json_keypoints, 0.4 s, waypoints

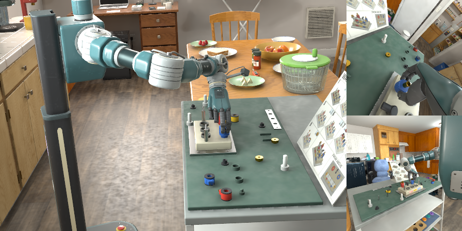R 437 -385 888, 1 0 -100, -33 -95 0, 27, tips 14 25 124, 24 67 125, 6 68 125, -10 42 56, -22 42 51. Base. Camera -216 -1800 1548, 29 88 -36, 94 -33 -5
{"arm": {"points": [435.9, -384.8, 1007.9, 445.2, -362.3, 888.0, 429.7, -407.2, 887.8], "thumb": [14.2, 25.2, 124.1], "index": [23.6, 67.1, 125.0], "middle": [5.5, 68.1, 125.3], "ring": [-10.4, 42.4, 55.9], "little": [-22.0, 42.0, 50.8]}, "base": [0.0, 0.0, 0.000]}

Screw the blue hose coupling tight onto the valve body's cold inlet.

{"arm": {"points": [436.3, -384.7, 1008.1, 446.4, -371.4, 888.2, 426.9, -397.7, 888.1], "thumb": [17.5, 47.6, 117.3], "index": [21.9, 57.8, 122.5], "middle": [5.3, 56.3, 121.3], "ring": [-10.6, 42.6, 55.8], "little": [-21.3, 41.1, 51.4]}}
